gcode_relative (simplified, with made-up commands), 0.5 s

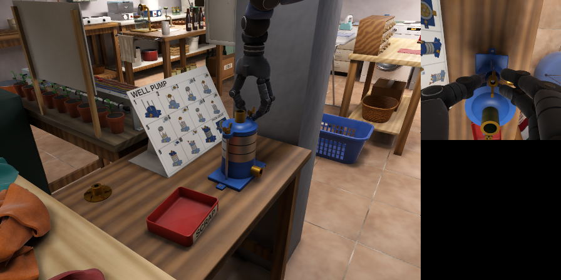R 328 -829 199, 0 0 -100, -63 78 0, 29, tips 0 -26 176, 15 25 178, -15 25 178. Base. Camera 682 -1 554, -23 -86 -46, -97 26 -1

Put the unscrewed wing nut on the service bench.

G91 G1 X0.0 Y0.0 Z0.0 A0.0 B0.0 C0.0 S13.7
M100 (thumb) 0.0 6.3 0.0
M100 (index) 0.0 -6.1 0.0
M100 (middle) 0.0 -6.1 0.0
